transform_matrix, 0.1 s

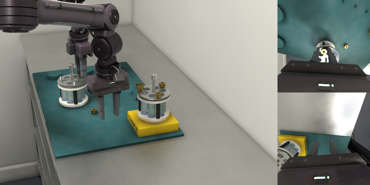R 451 -333 131, 0 0 -100, -98 -17 0, 35. L 443 16 118, 0 0 -100, 22 -98 0, 27. Base. Camera 173 -1420 748, 29 85 -44, 95 -32 0
right matrix: 0.175 -0.985 -0.003 0.451 -0.985 -0.175 0.002 -0.333 -0.002 0.002 -1.000 0.131; gripper: 0.035
left matrix: 0.977 0.215 -0.001 0.443 0.215 -0.977 -0.002 0.016 -0.001 0.002 -1.000 0.118; gripper: 0.027
base: 0.000 0.000 0.000

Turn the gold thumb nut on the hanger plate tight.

right matrix: 0.175 -0.985 -0.002 0.451 -0.985 -0.175 0.002 -0.333 -0.002 0.002 -1.000 0.132
left matrix: 0.788 0.616 -0.001 0.443 0.616 -0.788 -0.002 0.016 -0.002 0.001 -1.000 0.118
